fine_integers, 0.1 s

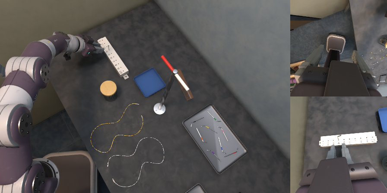R 639 -343 92, 36 -54 -76, -83 -55 1, 22. L 415 -3 288, 0 0 -100, 0 -100 0, 94. Base. Camera 75 -480 922, 34 -8 -94, -8 -100 5
63909,-34338,9233,23562,-12580,8676,2199,41513,-306,28792,-31399,1,21,9400,0,0,0

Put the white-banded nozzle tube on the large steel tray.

64460,-34258,8771,23110,-12752,8978,2199,41453,-327,28814,-31405,1,17,9400,-2,-2,3
